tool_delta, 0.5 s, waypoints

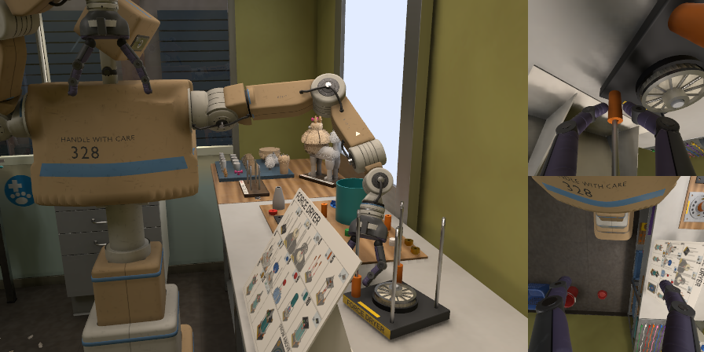R -314 54 930, 0 100 0, 99 0 17, 126, tips 0 -74 146, 0 74 147. L 215 509 962, -24 88 -40, 85 0 -53, 20, tips 0 18 145, 0 -19 146. Base. Camera 576, 0 26 97, 100 2 0

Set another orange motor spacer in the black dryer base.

R501500499500500500500 L577490435470500445516t500509501i500493500 B500500500
